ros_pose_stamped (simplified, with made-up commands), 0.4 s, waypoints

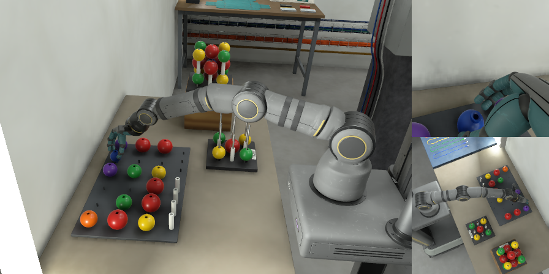R 719 -190 47, 26 22 -94, 65 -76 0, 43, tips 12 11 105, 18 67 105, 3 68 105. Base. Camera 396 811 747, 3 -85 -53, -100 -6 4
pose: {position: {x: 0.7190, y: -0.1905, z: 0.0467}, orientation: {x: -0.924, y: -0.340, z: -0.162, w: 0.061}}
gripper: {position: 0.0432}
thumb: {thumb_x: 0.0125, thumb_y: 0.0112, thumb_z: 0.1045}
index: {index_x: 0.0178, index_y: 0.0665, index_z: 0.1053}
middle: {middle_x: 0.0032, middle_y: 0.0675, middle_z: 0.1049}
base: {forward: 0.0000, left: 0.0000, turn_left: 0.000}

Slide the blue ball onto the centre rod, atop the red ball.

pose: {position: {x: 0.7190, y: -0.1905, z: 0.0347}, orientation: {x: -0.925, y: -0.340, z: -0.160, w: 0.061}}
gripper: {position: 0.0286}
thumb: {thumb_x: 0.0130, thumb_y: 0.0185, thumb_z: 0.1040}
index: {index_x: 0.0178, index_y: 0.0602, index_z: 0.1049}
middle: {middle_x: 0.0033, middle_y: 0.0630, middle_z: 0.1049}
base: {forward: 0.0002, left: 0.0004, turn_left: 0.000}
